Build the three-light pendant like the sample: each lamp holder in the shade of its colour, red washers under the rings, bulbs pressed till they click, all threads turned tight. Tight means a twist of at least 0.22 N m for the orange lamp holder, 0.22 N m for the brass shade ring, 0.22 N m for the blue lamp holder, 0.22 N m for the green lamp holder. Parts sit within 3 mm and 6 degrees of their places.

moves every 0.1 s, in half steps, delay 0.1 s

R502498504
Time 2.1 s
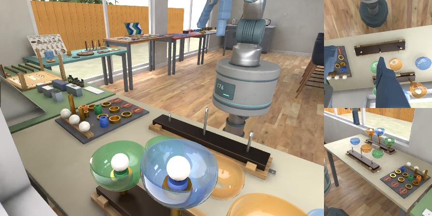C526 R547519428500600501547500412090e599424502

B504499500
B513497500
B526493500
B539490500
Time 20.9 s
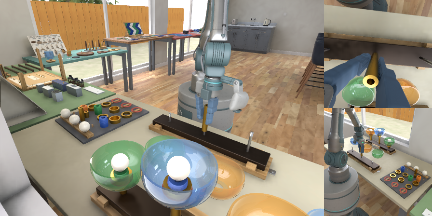C526 R543598415500600500566501425021e554461478

R500520503
R501510501
hold
hold
hold
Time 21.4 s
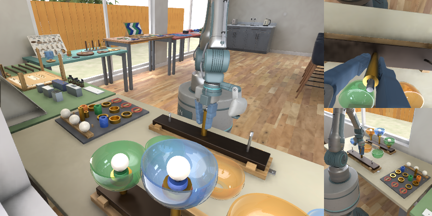C526 R543602415499600500566501425021e553463473

hold
hold
R501498501500500500500
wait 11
R500498503500500500515
hold
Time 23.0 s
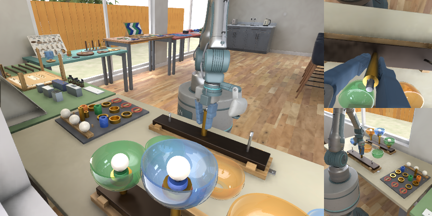C526 R543602415499600501566501425021e553463473

hold
hold
R501496501
R501480501499500499500
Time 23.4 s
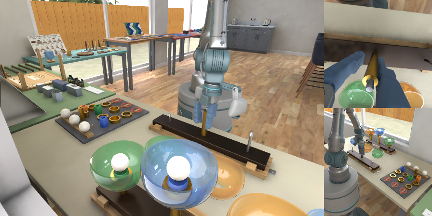C526 R543602415499600501566501425036e553463473

R503460500
R504430501
R503408503
R499402504
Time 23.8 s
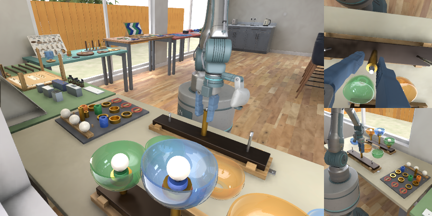C526 R544591415500600500566500425036e554460480

R492412506
R466432512500498500500
R435452521
R411474529500496500500
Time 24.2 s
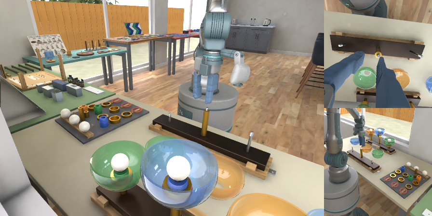C526 R539574416500600499567500426036e556456493

R400490535501496501500
R396500536501496501500
R396506536501494501500
R396510536
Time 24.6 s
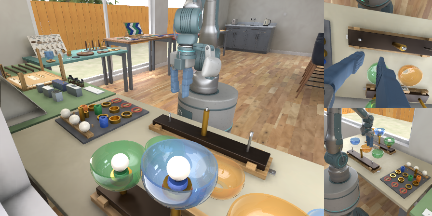C526 R517572423501600500569499428036e552456495

R397512535500496503500
R397514535500494503500
R396516536500494503500
R395518535502494504500
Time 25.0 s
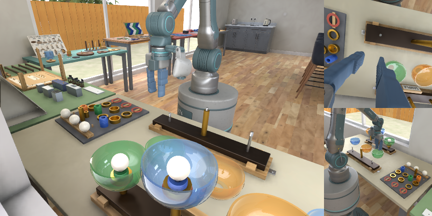C526 R495575430501600499572499430036e544457493

R397520535503494503500
R397520535501494501500
R397520535500494503500
R397522535500494503500
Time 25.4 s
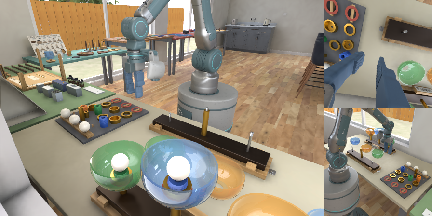C526 R472580436501600500575499434036e533461489

R397522535500494503500
R397522535501494501500
R397522535501494501500
R399522533500494503500
